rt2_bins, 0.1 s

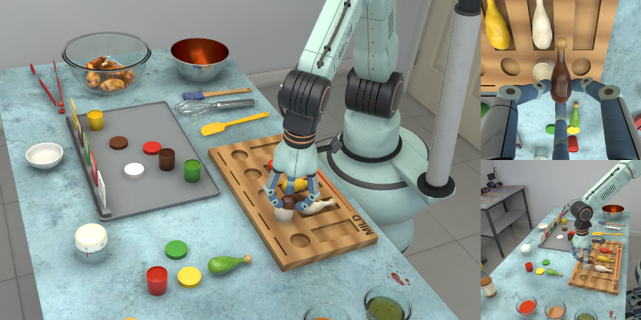R 324 237 103, 0 0 -100, 50 86 0, 30, tips 0 -23 146, 21 11 146, -19 11 146. Base. Camera 822 978 871, -36 -71 -61, -91 41 7

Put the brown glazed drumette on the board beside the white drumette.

0 114 137 123 128 128 128 228 128 128 128 128 128 128 128 128 128 128 128 128
